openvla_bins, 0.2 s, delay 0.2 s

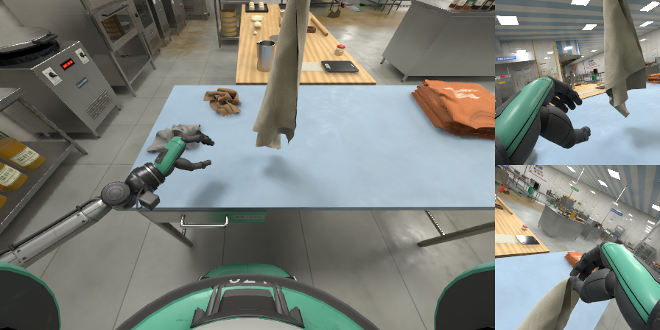R 83 -299 243, 31 18 93, 73 -68 -11, 0, tips 17 46 121, 21 58 125, 4 55 124, -13 53 122, -27 56 109. L -113 -35 470, 69 -1 72, -11 99 12, 40, tips 15 -20 124, 21 -74 126, 4 -74 125, -12 -75 122, -28 -77 109. Base. Head 0 48. Camera 1324, 0 -60 -80

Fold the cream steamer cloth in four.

122 126 129 130 130 126 0 128 128 128 128 128 128 128 128 128 128 128 128 128 128 128 132 129 125 119 127 105 105 128 128 128 128 128 128 128 128 128 128 128 128 128 128 128 128 128 128 128 128
